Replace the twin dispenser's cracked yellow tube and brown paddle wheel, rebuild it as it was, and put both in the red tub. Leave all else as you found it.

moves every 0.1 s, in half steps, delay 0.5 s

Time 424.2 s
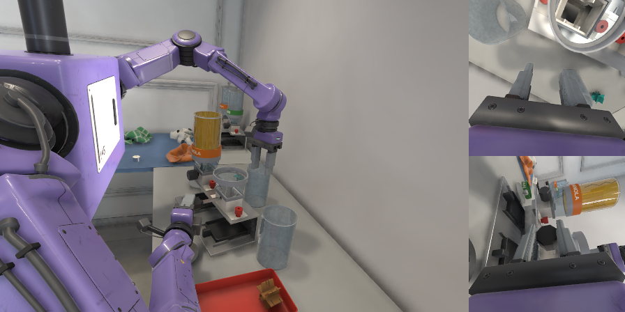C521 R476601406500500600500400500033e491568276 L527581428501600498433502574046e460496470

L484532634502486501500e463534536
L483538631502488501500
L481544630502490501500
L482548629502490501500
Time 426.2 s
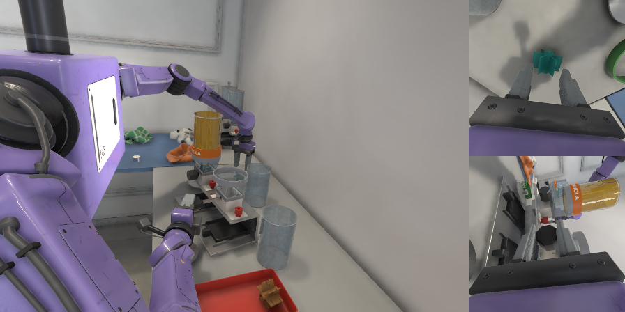C521 R476601407500500600500400500033e491568276 L516618513500600500416500555046e447523488

L498532499
L498534499
L500530500
L500524500
L500514500
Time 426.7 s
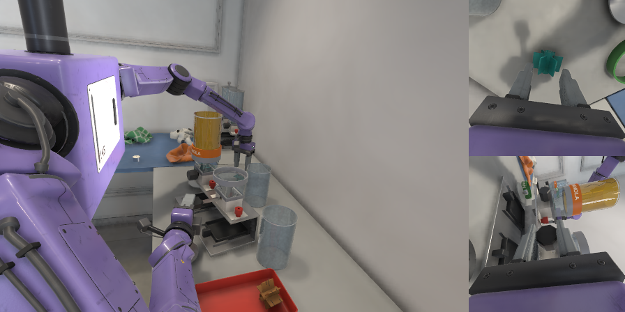C521 R476601407500500600500400500033e491568276 L516618513500600500416500555046e447523488

hold
hold
hold
L501500498502500501460
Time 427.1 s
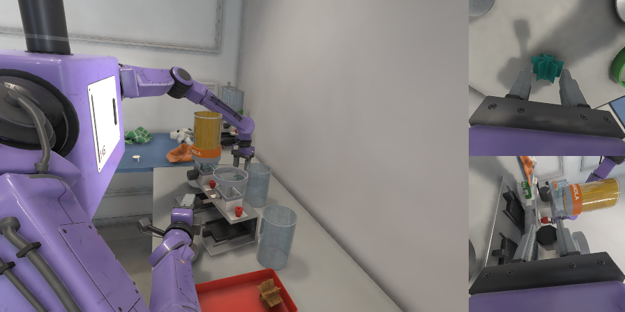C521 R476601407500500600500400500033e491568276 L516624513500600500416500555046e449526487

L501500498502500501460
L501500498500500500463
hold
hold
